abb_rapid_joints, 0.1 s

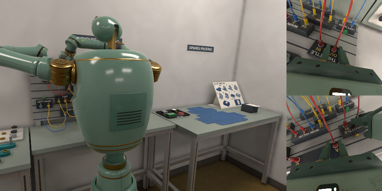R joints 121 -10 -94 65 -120 89 -126, 547 144 409, 53 16 -83, -1 98 19, 26. L joints 117 59 -100 109 -118 78 -147, 549 260 341, 51 -17 -84, 1 98 -19, 26. Torso joints 353. Base. Camera -887 378 523, 84 -51 -20, -51 -86 5
T_ROB_R: MoveAbsJ [120.8,-9.8,-94.2,65.0,-119.7,89.4,-125.9], vmax, fine, tool0;
T_ROB_R: g_MoveTo 25.8;
T_ROB_L: MoveAbsJ [116.7,59.1,-100.4,109.1,-117.7,77.9,-146.8], vmax, fine, tool0;
T_ROB_L: g_MoveTo 25.8;
Set_torso [353.1];
Set_base [0.0,0.0,0.0];

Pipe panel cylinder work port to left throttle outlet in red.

T_ROB_R: MoveAbsJ [121.4,-9.1,-94.0,67.0,-120.0,89.6,-124.5], vmax, fine, tool0;
T_ROB_R: g_MoveTo 35.8;
T_ROB_L: MoveAbsJ [117.1,59.8,-100.0,109.8,-117.3,78.2,-146.8], vmax, fine, tool0;
T_ROB_L: g_MoveTo 35.8;
Set_base [-0.4,0.0,0.0];
